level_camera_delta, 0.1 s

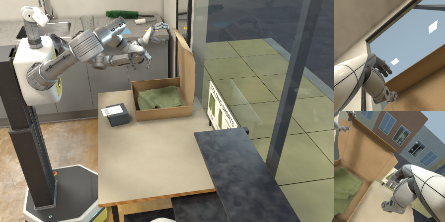R -139 756 1515, 17 98 3, 97 -17 16, 45, tips 14 20 134, 25 82 135, 6 82 135, -11 82 131. L -2 715 1859, 98 12 19, -11 99 -4, 52, tips 13 -17 134, 25 -85 135, 6 -85 135, -12 -85 132. Base. Camera 1139, 0 57 82, 100 0 0

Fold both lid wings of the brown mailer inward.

R500500500500500500499t500500500i500500500m500500500r500500500 L480498505494497504500i500499500m500500500r500500500 B500500500
